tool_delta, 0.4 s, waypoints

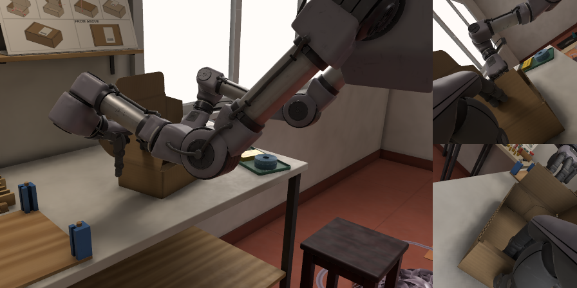R -57 424 1195, -2 100 0, -54 -1 -84, 3, tips 14 34 124, 21 51 123, 5 52 123, -12 43 56, -28 40 51. L -205 356 967, 17 94 31, -46 35 -81, 95, tips 15 9 124, 25 -99 126, 5 -101 125, -11 -40 66, -27 -38 59. Base. Camera 472, 1 31 95, 100 -3 0

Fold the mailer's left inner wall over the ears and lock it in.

R506499514499501500497t507541477i498483492m500484491r500500500l500500500 L512473519490500501478t500488501i499510500m500512500r500500500l500500500 B500500500
